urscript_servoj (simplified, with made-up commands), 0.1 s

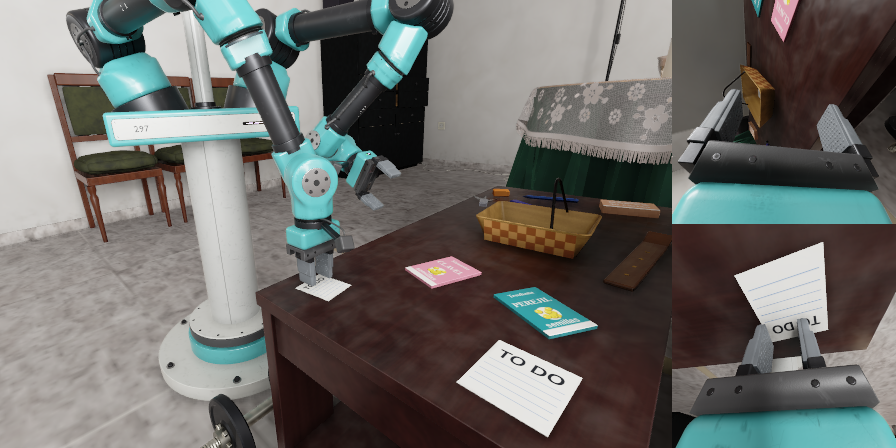R joints -25 90 89 -61 21 63, 556 131 512, -1 0 -100, 39 -92 0, 33. L joints 28 74 139 3 -101 72, 396 374 617, 80 33 -51, -47 -19 -86, 94. Camera 1142 -54 822, -88 35 -32, 38 92 -4
right: servoj([-0.4383, 1.5655, 1.5576, -1.0715, 0.3611, 1.1026])
right: rq_move(167)
left: servoj([0.4830, 1.2933, 2.4188, 0.0564, -1.7688, 1.2493])
left: rq_move(0)

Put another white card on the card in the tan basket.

right: servoj([-0.4487, 1.5602, 1.5335, -0.9900, 0.3773, 1.0271])
